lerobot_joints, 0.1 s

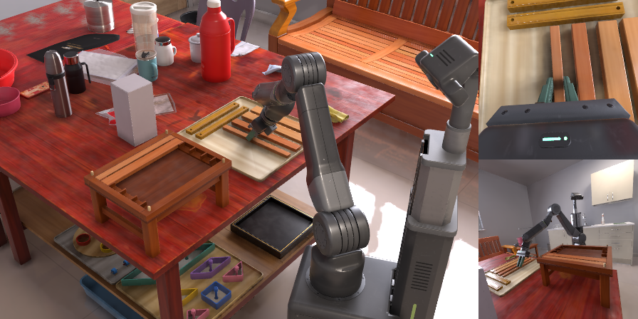R joints 55 48 71 32 35 126, 453 -545 29, 52 -23 -82, -40 -92 0, 21. Torso joints 295. Base. Camera -37 1224 1201, 24 -79 -57, -96 -28 -1
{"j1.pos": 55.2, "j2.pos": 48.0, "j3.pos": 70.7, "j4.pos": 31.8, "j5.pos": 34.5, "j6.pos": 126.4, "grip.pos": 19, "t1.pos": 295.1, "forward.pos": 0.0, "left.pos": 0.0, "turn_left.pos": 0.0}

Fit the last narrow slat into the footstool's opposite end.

{"j1.pos": 55.0, "j2.pos": 45.9, "j3.pos": 70.4, "j4.pos": 30.2, "j5.pos": 36.9, "j6.pos": 128.2, "grip.pos": 9, "t1.pos": 295.1, "forward.pos": -0.1, "left.pos": 0.0, "turn_left.pos": 0.0}
